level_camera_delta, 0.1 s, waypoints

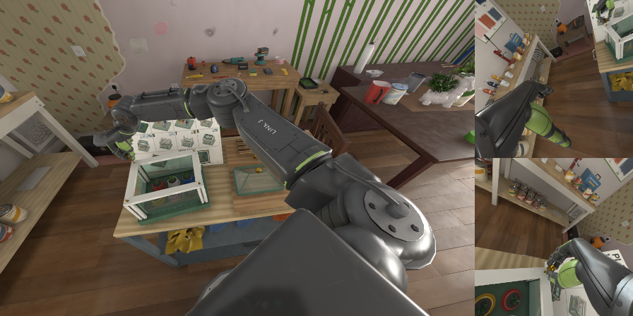R -403 433 403, 1 100 0, -97 1 24, 7, tips 15 36 124, 24 58 125, 6 58 125, -10 42 59, -22 40 54. L -491 281 -144, 0 100 0, 63 0 -78, 96, tips 15 12 123, 21 -106 124, 4 -106 125, -13 -107 122, -28 -104 102. Base. Head -39 48. Camera 625, 0 74 67, 100 0 0

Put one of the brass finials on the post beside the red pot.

R501499500500501501493t500504499i499497499m501499500r500500500l500500500 L500500500500500500500 B500500500 E501500
